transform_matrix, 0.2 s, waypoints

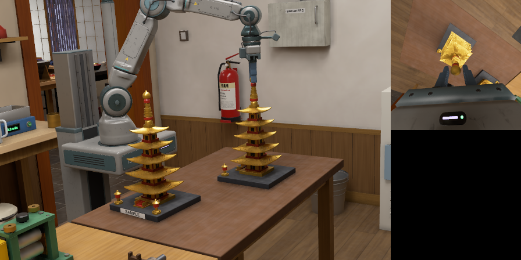R 517 240 374, 0 0 -100, 58 -81 0, 34. Base. Camera 1440 -1442 631, -56 80 -22, 82 57 -6
matrix: 0.814 0.581 0.000 0.517 0.581 -0.814 -0.003 0.240 -0.002 0.002 -1.000 0.374; gripper: 0.034
base: 0.000 0.000 0.000

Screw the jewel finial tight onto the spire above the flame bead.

matrix: 0.552 0.834 0.001 0.517 0.834 -0.552 -0.003 0.240 -0.002 0.002 -1.000 0.374
